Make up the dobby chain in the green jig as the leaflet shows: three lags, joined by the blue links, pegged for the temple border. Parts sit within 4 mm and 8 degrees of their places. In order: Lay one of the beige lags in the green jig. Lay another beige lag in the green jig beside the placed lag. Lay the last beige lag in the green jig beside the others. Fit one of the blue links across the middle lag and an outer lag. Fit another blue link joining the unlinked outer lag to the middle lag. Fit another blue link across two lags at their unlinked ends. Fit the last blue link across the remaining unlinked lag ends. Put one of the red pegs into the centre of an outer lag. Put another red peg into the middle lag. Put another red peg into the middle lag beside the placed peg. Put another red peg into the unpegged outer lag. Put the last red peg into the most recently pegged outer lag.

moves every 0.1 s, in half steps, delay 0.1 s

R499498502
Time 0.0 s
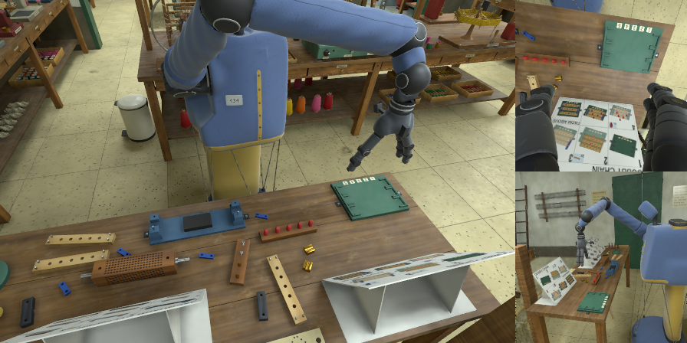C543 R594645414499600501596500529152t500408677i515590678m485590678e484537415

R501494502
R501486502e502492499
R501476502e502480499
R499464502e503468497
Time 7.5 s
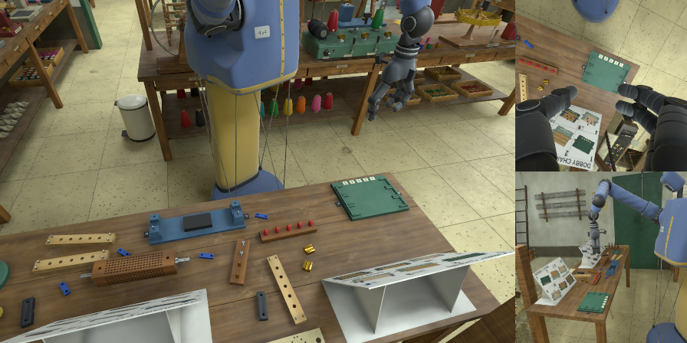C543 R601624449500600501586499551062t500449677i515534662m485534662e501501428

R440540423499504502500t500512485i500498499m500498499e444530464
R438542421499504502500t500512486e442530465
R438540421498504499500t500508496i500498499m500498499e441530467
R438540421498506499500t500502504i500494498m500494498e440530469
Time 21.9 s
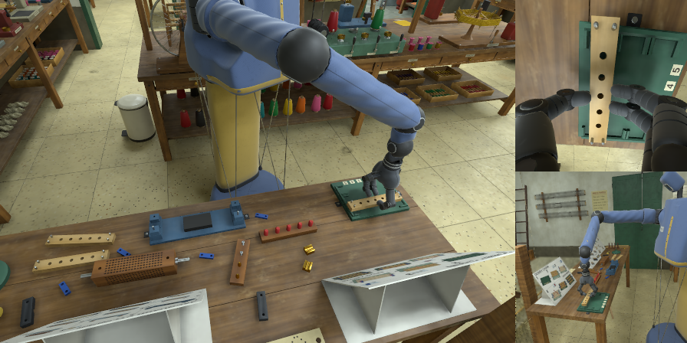C543 R616710432499600500474500596028t500473659i515524660m485524660e526565417

R501496502
R511494499501502498500
R518496497501504498500
R516502496499504498500
R511510499499504498500
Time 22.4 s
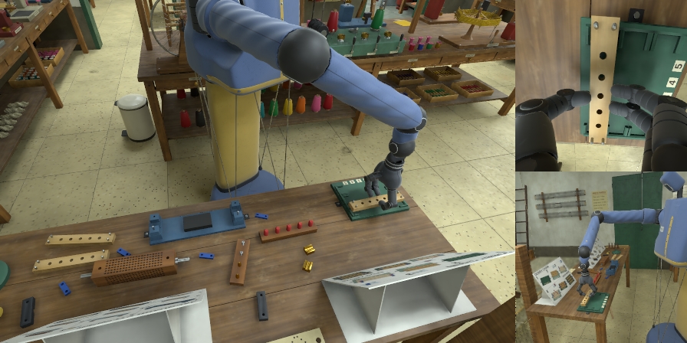C543 R618710432499600501475499597028t500473659i515524660m485524660e526565417

R506516500
R501516502
R499508502
hold
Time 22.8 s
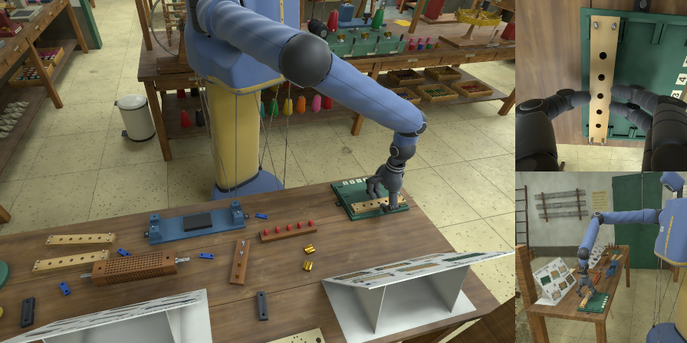C543 R619713431500600500477500597028t500473659i515523660m485523660e527568418

hold
hold
Rt500503498i500498499m500498499
Rt500500499i500499500m500499500
Rt500498500i500502500m500502500
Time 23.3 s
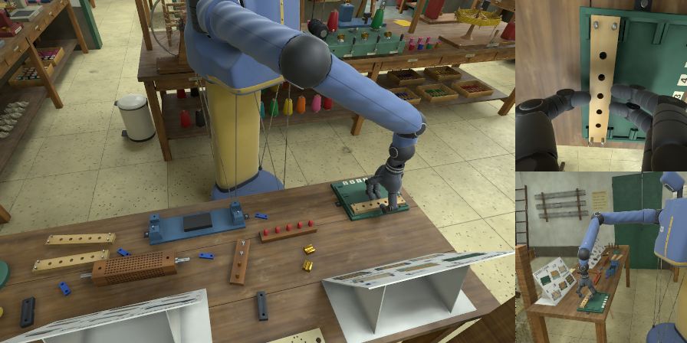C543 R619714431500600500477500597028t500473659i515523660m485523660e527569418

Rt500497500i500503500m500503500
Ri500504500m500504500
Rt500499500
hold
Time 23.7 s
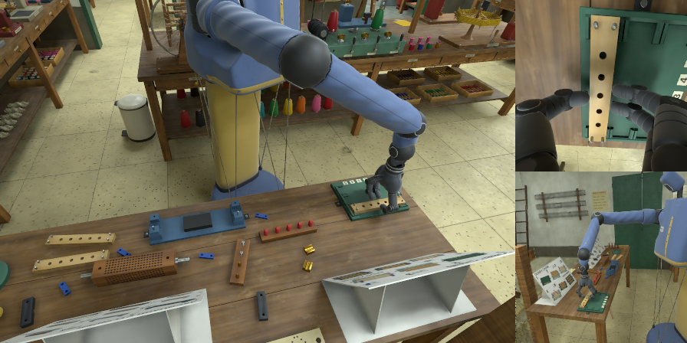C543 R619714431501600500477500597034t500470658i515527660m485527660e527569418

Rt500501500
R499488502i500501500m500501500
R499468502
R487446500e489462496
R465432500t500499500e465450485
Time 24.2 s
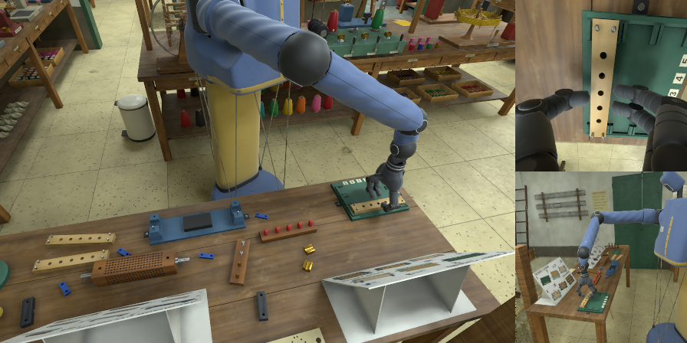C543 R619710431501600500477500597034t500471658i515528660m485528660e527567417

R439432496
R414446488501502502500
R400464486
R393476486502502501500e404478464
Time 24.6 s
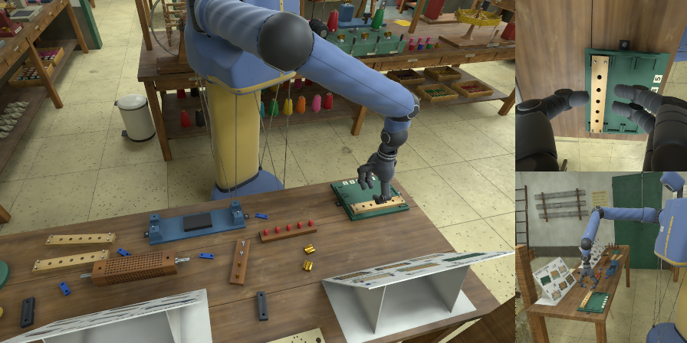C543 R604697429500600500478500597035t500470658i515528660m485528660e514556412

R390482485500502500500e401480468
R389486487e402484472
R391490488501502502500e405488477
R389492487501502502500
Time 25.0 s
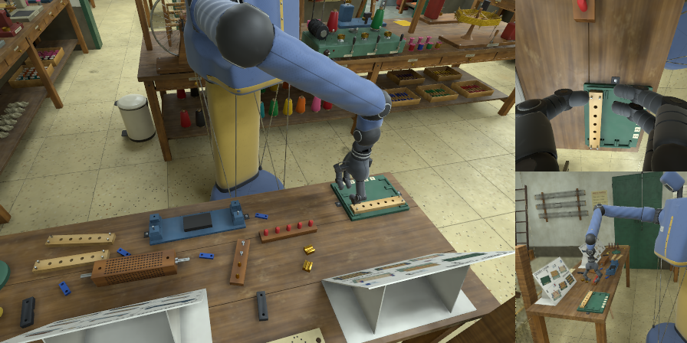C543 R581694426501600500479501598035t500470658i515528660m485528660e493551405

R390494485
R390496485499502502500
R389498487e397500489
R390498485501502502500e393496495
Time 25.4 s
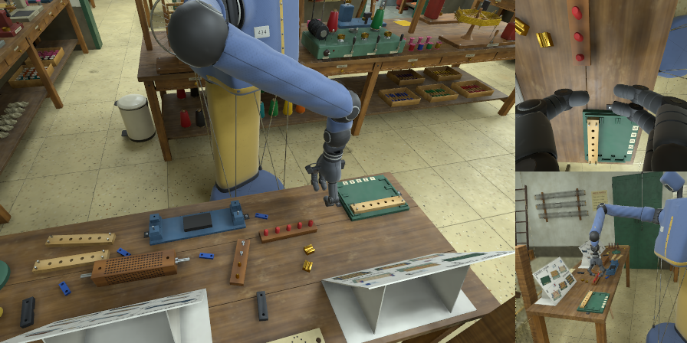C543 R557693422501600500480501598035t500470658i515528660m485528660e470549401

R390498485501502502500e394500499
R391498486e386502503
R391498486500502500500e383506508
R389498487499504502500e383508512
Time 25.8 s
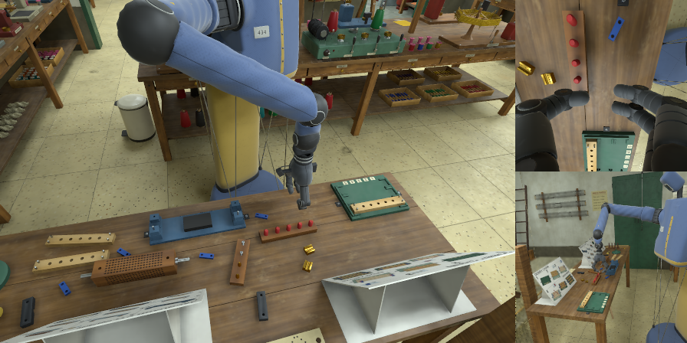C543 R534694419501600500481500598035t500470658i515528660m485528660e447549401

R389498487e384508517
R391498486499502502500e384512523
R390498485e378514530
R389498487499502502500e378518536
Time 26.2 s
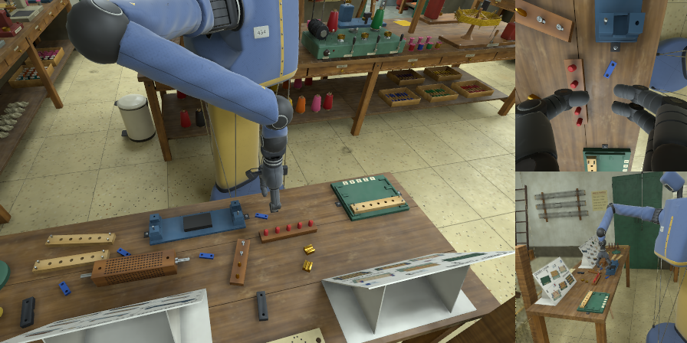C543 R510694415501600500483500599035t500470658i515528660m485528660e421550405

R390496485e378520542
R389498487499502502500e379526549
R390498485499502502500e376530556
R391498486e381536562
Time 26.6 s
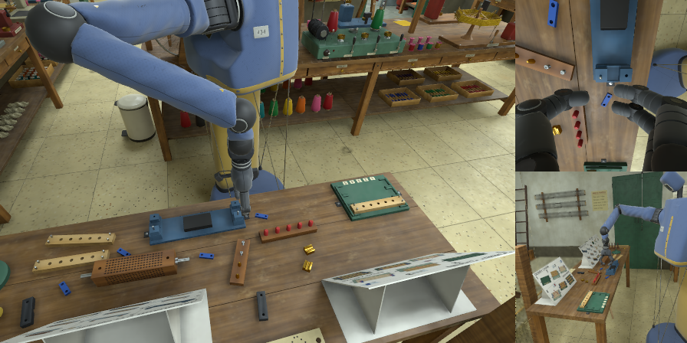C543 R486694412501600500484500599035t500470658i515528660m485528660e394554414

R390498485499502502500e387544568
R391498486499504502500e387548574
R391498486
R391498488
